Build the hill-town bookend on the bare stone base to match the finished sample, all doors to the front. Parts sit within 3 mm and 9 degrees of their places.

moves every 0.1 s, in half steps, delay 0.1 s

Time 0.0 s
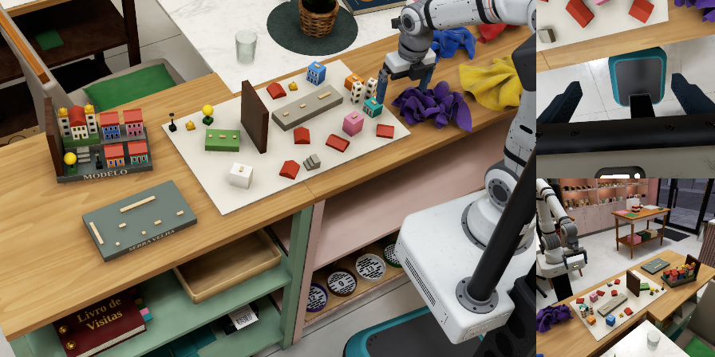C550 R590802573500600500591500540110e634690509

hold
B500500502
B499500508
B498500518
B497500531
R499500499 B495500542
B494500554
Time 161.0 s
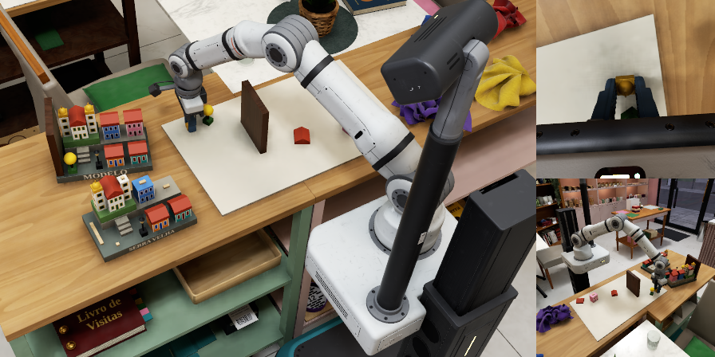C550 R459857593500600500464500593021e518743546

R494460486
R486444466500498500500
R478436446500496500500
R471436430500496500500
R466440422500494500500
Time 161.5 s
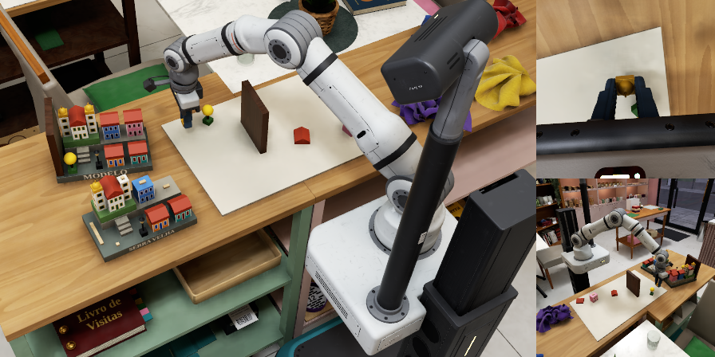C550 R455845584500600501462499592021e519734538

R463446416499494499500
R463450413499494499500
R461452412
R463456410500496500500
R461458409500494500500
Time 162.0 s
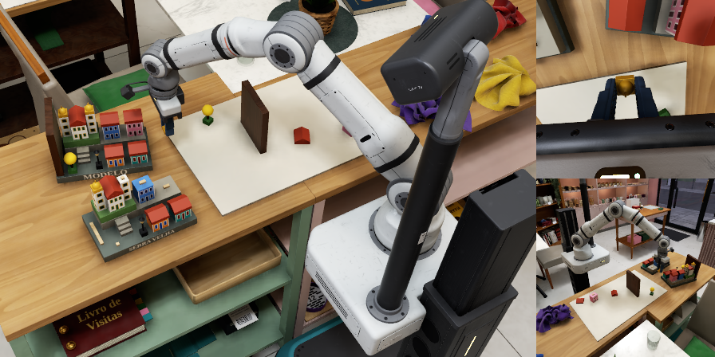C550 R445831562500600501458500591021e518726524

R461460409500494500500
R459462409499494501500
R460464408497494500500
R460468408499494499500
R460474408500494500500
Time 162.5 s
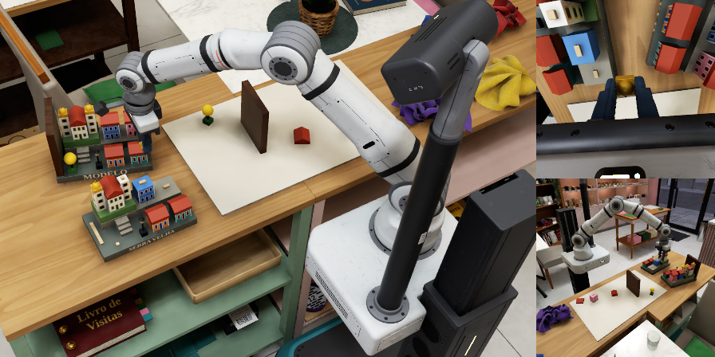C550 R435820537501600500453500588021e515724511

R464486415500494500500
R468498428
R478512452499498501500
R489518474499498501500
R497514491
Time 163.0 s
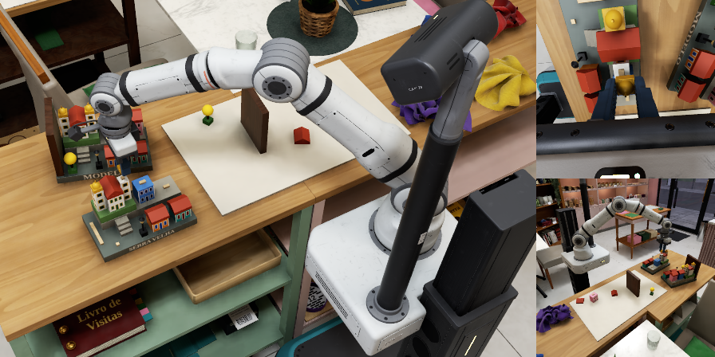C550 R426819519500600501450500586021e512726504

hold
hold
hold
R501506499
R501514499
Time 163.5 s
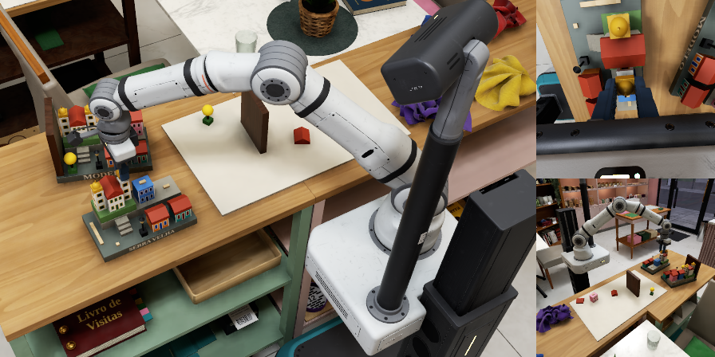C550 R426821518500600500449500586021e511727504

R500516500
R500512500
R500508500
R500508500
hold
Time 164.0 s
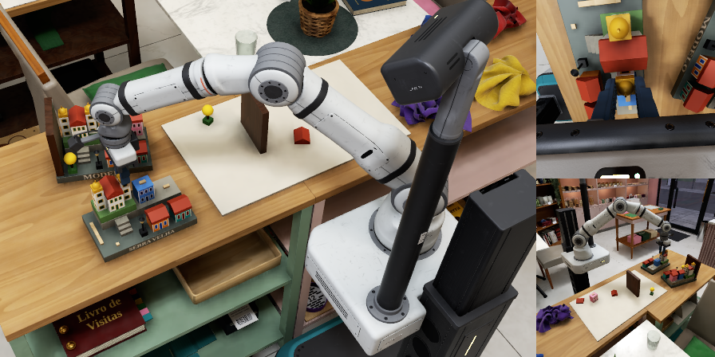C550 R426824518500600500449500586021e510728504

hold
R500502500500500500531
hold
R500500500
R501494499
R507476501500504500500
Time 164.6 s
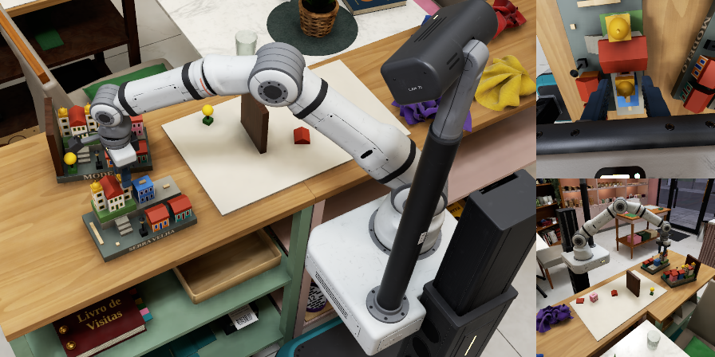C550 R426824518500600500449500586047e511728504

R517460509500510500500
R541450524500524500500
R565452535500538500500
R582460543500548500500
R589472548500552500500
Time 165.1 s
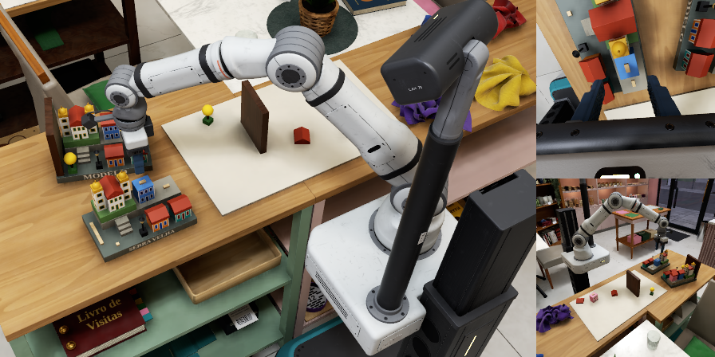C550 R439813525500600500473500596052e522716506

R593482552500554500500
R594488551500556497500
R594494551500556497500
R594498551500554500500
R594498551500554500500
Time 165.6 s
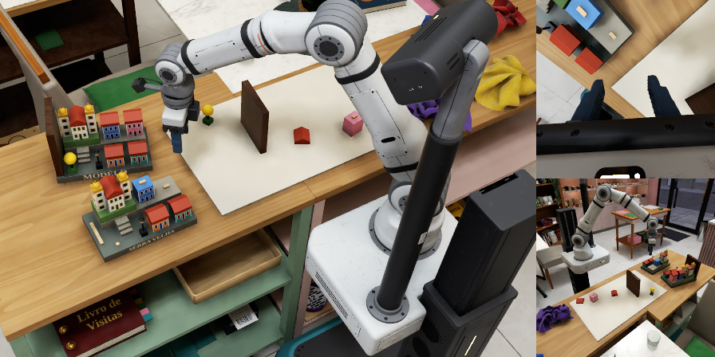C550 R464810539500600500524500597052e539704510

R594500551500556500500
R593502549501556499500
R594504551500556497500
R594506551499556499500
R593508552500554500500
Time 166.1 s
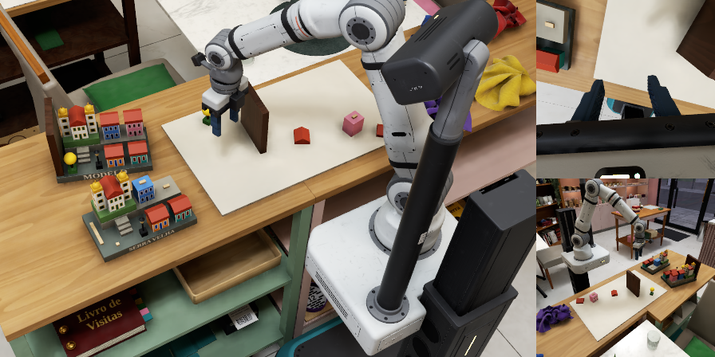C550 R489811552500600499569501572052e554698513

R591508551501554499500
R593508549501556499500
R593510549501556499500
R593510552500554500500
R591512551500554500500
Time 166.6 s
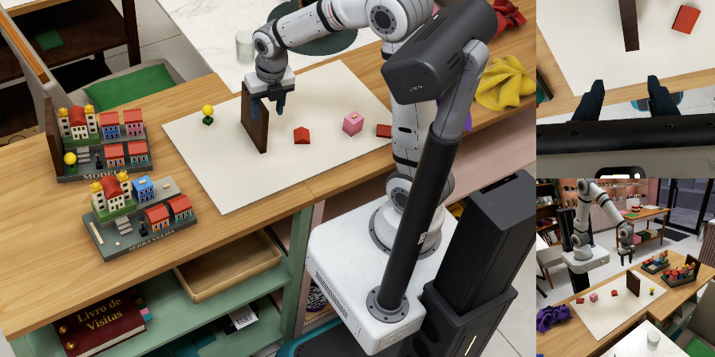C550 R514814566499600499596501529052e565695516

R591514551501556499500
R593516549500556497500
R591518551501554499500
R591522551501554499500
R591524551501554499500
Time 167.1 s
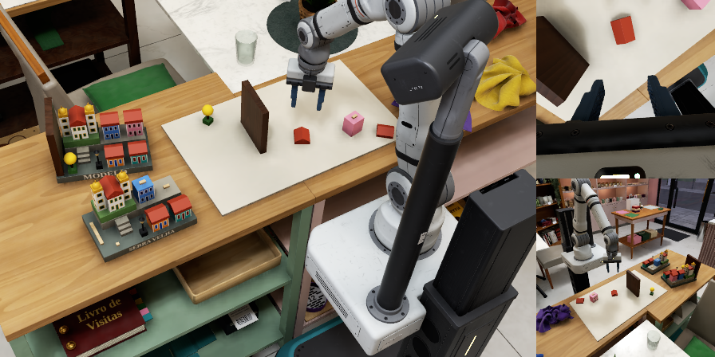C550 R539818579499600500598501478052e572695521

R589528550500552500500
R589534550500552500500
R586542548500552497500
R580550545500548497500
R566558539501538499500
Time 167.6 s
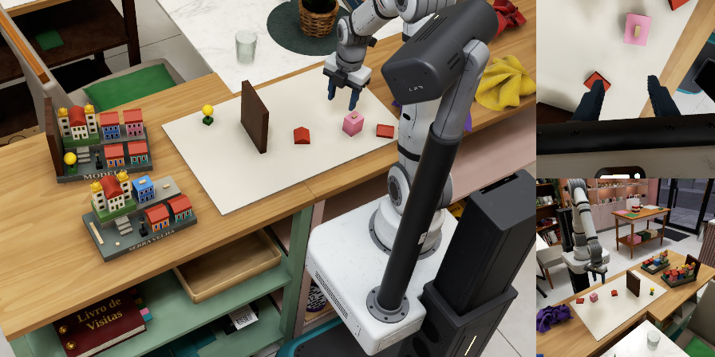C550 R562829592499600499576500435052e578699533

R549562530501530499500
R528554517501518499500
R513540507
R504520501500502500500
hold
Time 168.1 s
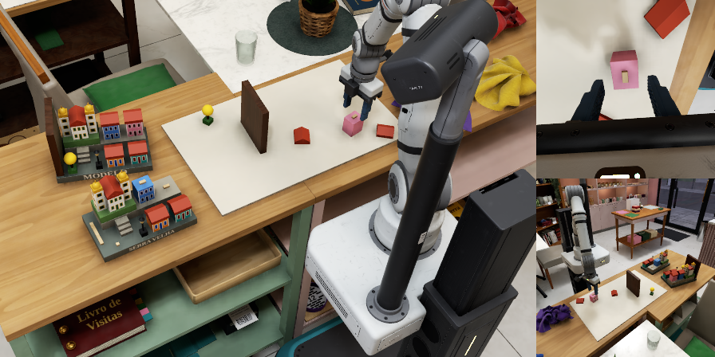C550 R569841596499600500566500424052e579705544

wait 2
R500500500
R500502500
R500512500
R501524501501500499500
R501536501
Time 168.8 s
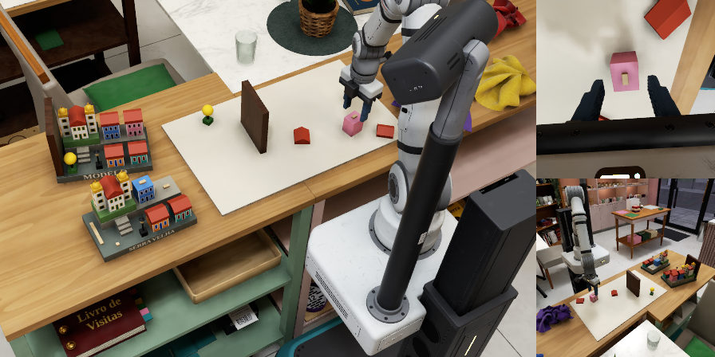C550 R569842596499600500565500424052e579706546

R500538500
R500532500
R500524500
hold
hold
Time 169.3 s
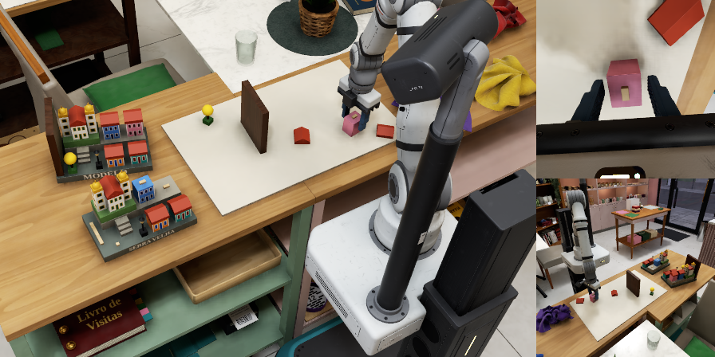C550 R569851596500600500565500424052e578710552

hold
hold
R500500500500500500460
R500500500500500500460
R500500500500500500460
R500500500500500500460
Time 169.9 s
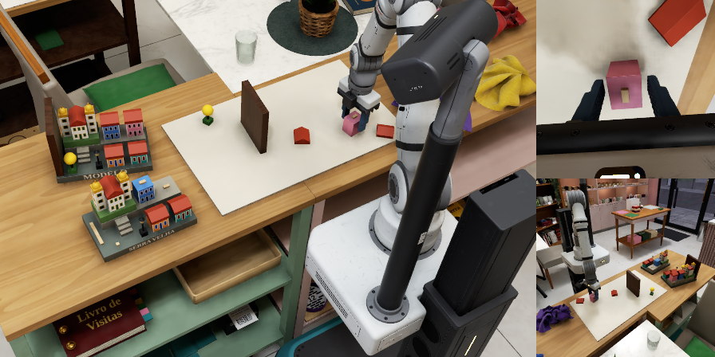C550 R569851596500600500565500424042e578710552

R500500500500500500462
hold
R499496499500498500500
R494480494500496500500
R489460489500490500500
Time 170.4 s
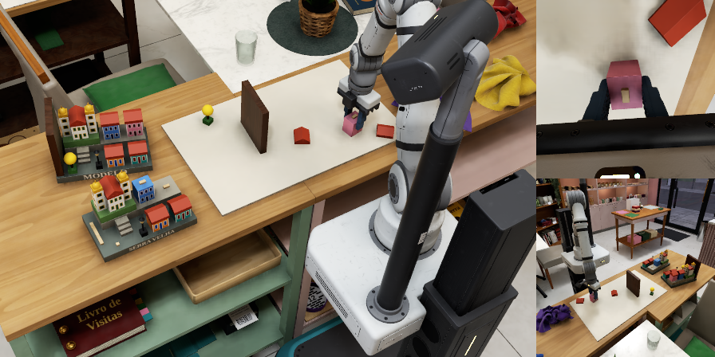C550 R569850596500600500566500425034e577709550

R473446473500476500500
R455442457500462500500
R438450443500450500500
R430460437499444501500
R427470437499440501500
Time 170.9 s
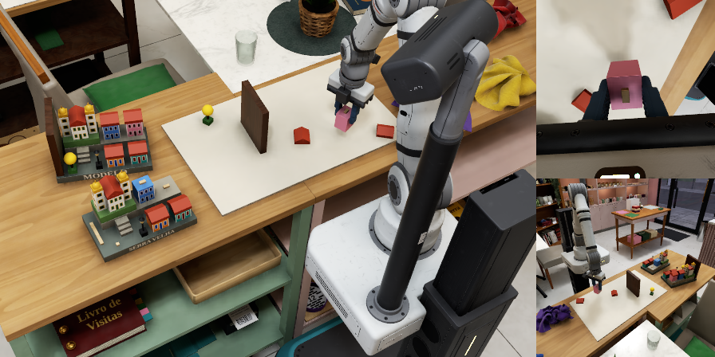C550 R558837586500600501586500449034e574700534

R424476437497440500500
R420482438499438499500
R419486440500438500500
R419488443499438501500
R419488445499438501500
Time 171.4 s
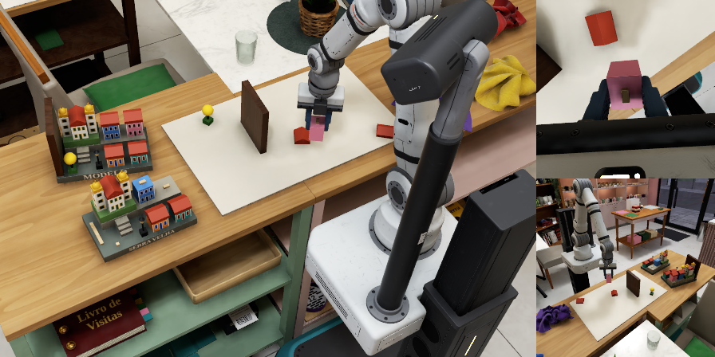C550 R537831569501600501600499503034e566697523

R416492448499438501500
R413494448499438501500
R411496450499436501500
R411496452499436501500
R411496455499438501500
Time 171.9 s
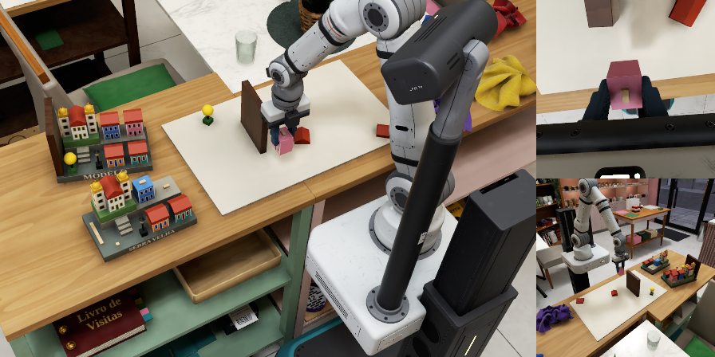C550 R515829555500600500582500558034e557698517

R409498458500438500500
R407498459500438500500
R406498461499436501500
R407500462499438501500
R406500464499438501500
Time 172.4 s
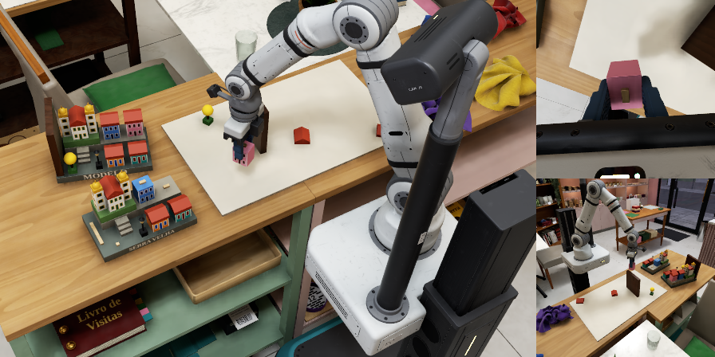C550 R490829544500600500537500593034e545702514

R404500465500438500500
R403502469500438500500
R403504472499438501500
R404506473499438501500
R410510476499444501500
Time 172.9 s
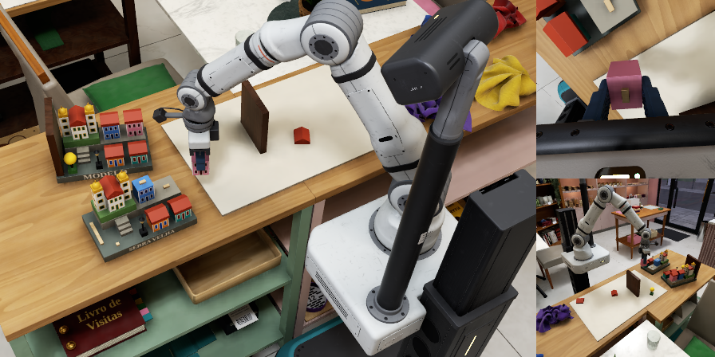C550 R465829536501600500480500598034e529711512

R421512479500452500500
R445516487501466501500
R468516493500480503500
R486510497
R496504501500498500500
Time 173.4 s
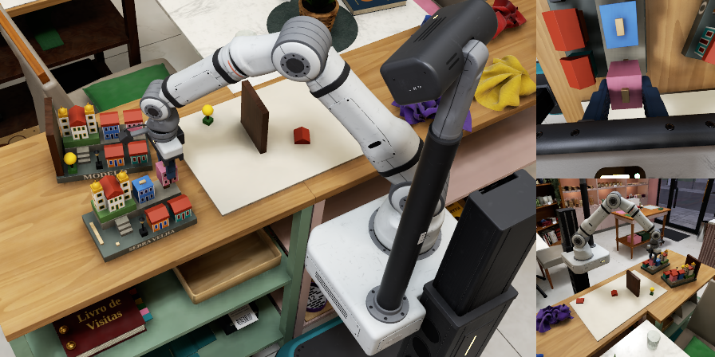C550 R449833532500600500449500586034e521718511

hold
R500498500
hold
hold
R501508499
R500518497
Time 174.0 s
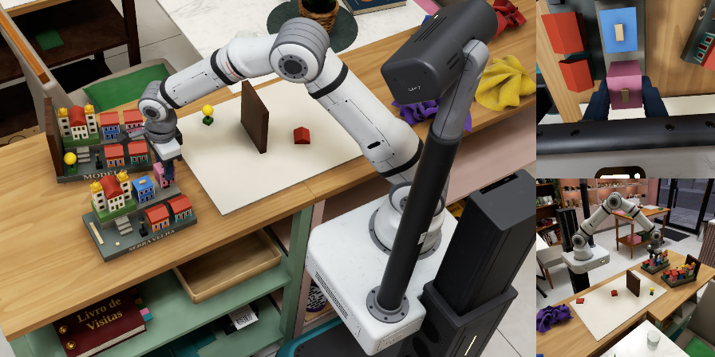C550 R449834532500600500449500586034e520719511

R499524499
R500524500
R501518501
R500512500
R500510500
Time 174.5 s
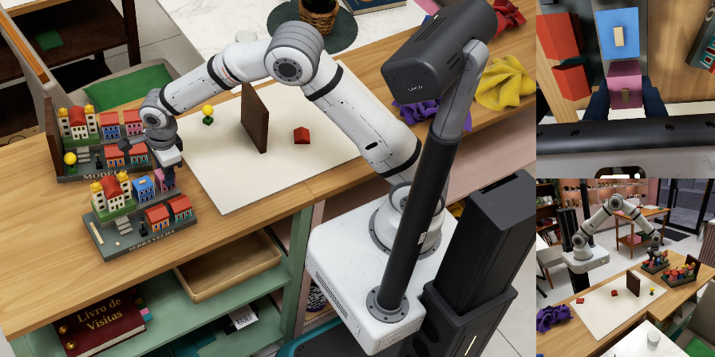C550 R449839532500600500449500586034e518721512

R501510499
R501506499499500501500
hold
hold
R500500500500500500523
hold
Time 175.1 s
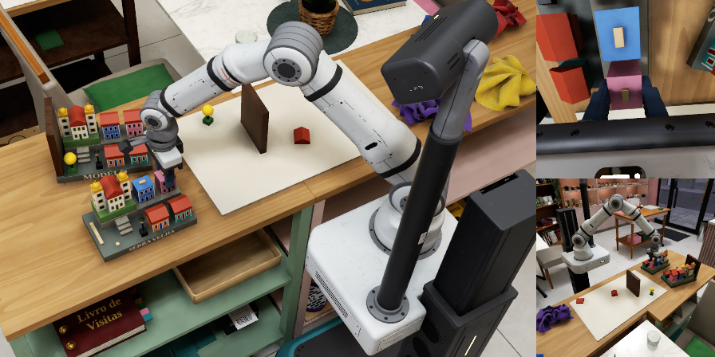C550 R449840532500600500449500586034e518722512

R500498500
R500494500
R504476501
R510454504500498500500
R527434516500490500500
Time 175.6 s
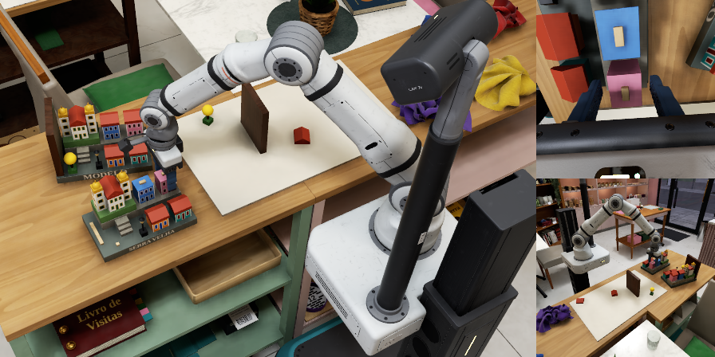C550 R449837532500600500448500586057e520719511

R545424529500484500500
R562426540500478500500
R576438549500474500500
R584450555501470499500
R587460558501468499500
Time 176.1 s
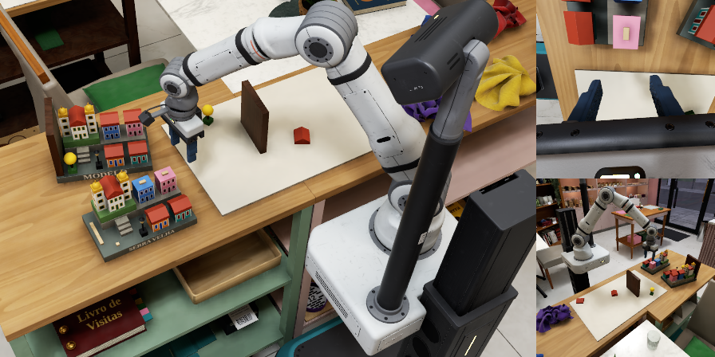C550 R464819541499600500434499575057e537706513

R590466558500468497500
R591472559499468499500
R593478560500466500500
R593482560501466499500
R593486560501466499500
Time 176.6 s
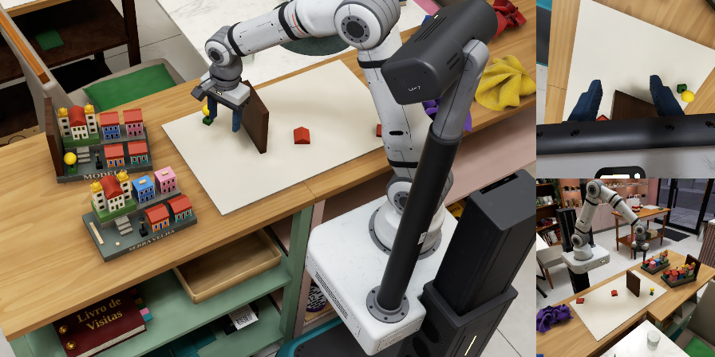C550 R489812557499600500414499551057e554698515

R594492562501466499500
R594502562500466500500
R593510560500466500500
R591526559501468499500
R587540558501470499500
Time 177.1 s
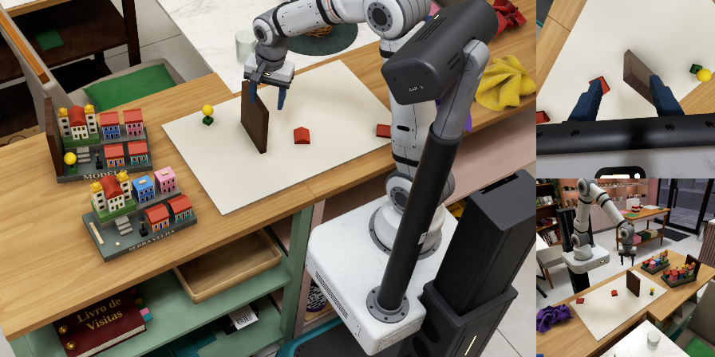C550 R513812574499600500402499522057e564696520

R577558550501472499500
R567574543501476499500
R553590535501480499500
R539598526501486499500
R524598516501490499500
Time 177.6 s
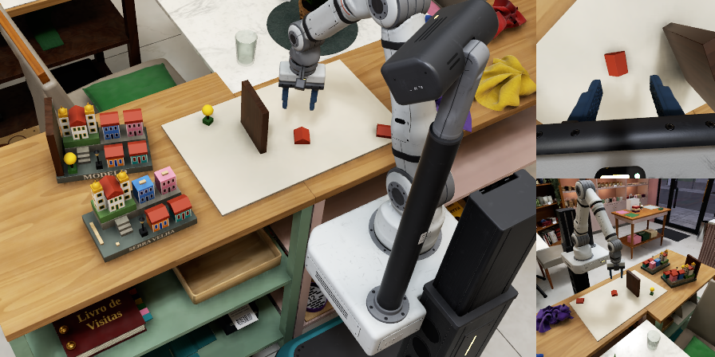C550 R532830585499600500400499500057e563703535

R514588509
R506566503500498500500
R501544501
R500522500
hold
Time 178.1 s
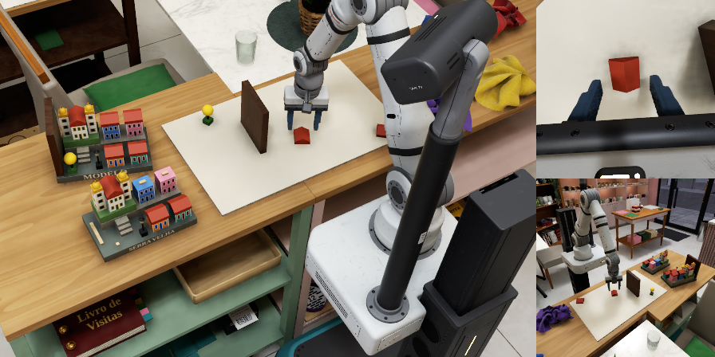C550 R534849587500600500400500496057e558710545

hold
hold
R501516501
R501534501501498501500
R501540501
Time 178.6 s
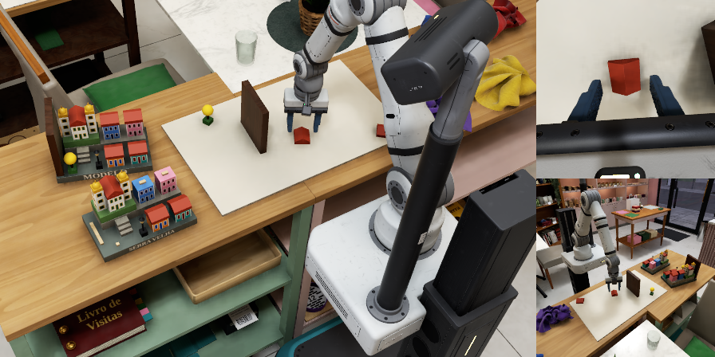C550 R534851587500600500400500496057e557712547

R500532500
R500518500
hold
hold
hold
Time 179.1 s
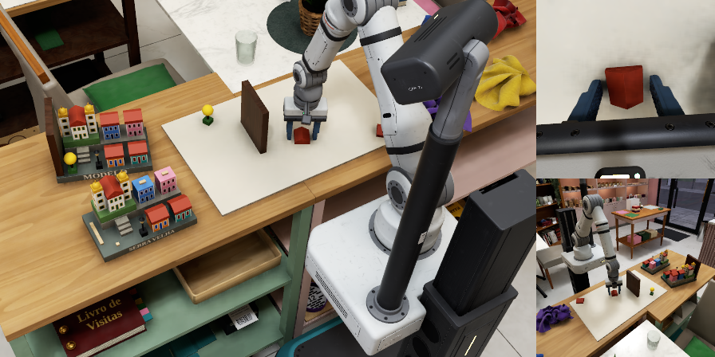C550 R534857587499600501400499496057e555715550

R500500500500500500460
R500500500500500500460
R501500499500500500460
R501498499500500500460
R500498500500500500460
R500500500500500500490
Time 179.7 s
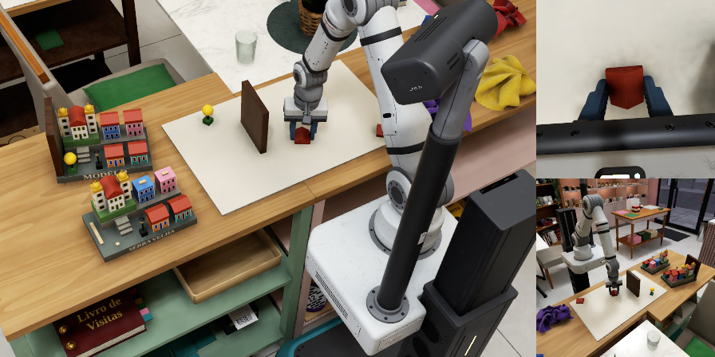C550 R535857587499600501400499496041e556715550

R500488500500500500490
R500468500500500500490
R500442500
R501418499
R499402499
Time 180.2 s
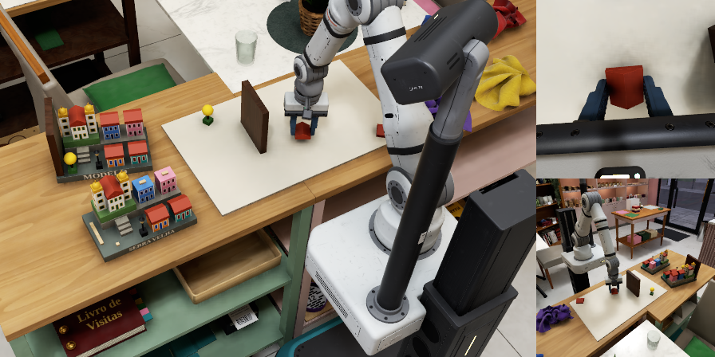C550 R534848587499600501400499496041e560708543

R496394496499502499500
R485396490499506499500
R471400481500510500500
R455410471500514500500
R440424461499518499500
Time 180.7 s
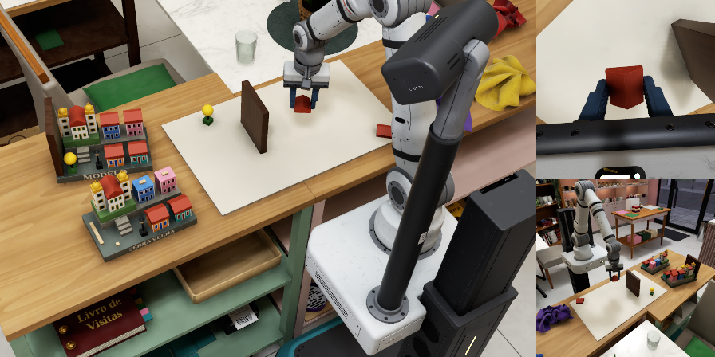C550 R530821584499600501400499501041e567697525

R424444454499522499500
R416460448499526501500
R412474444499528501500
R412484441499528501500
R409494441500528500500
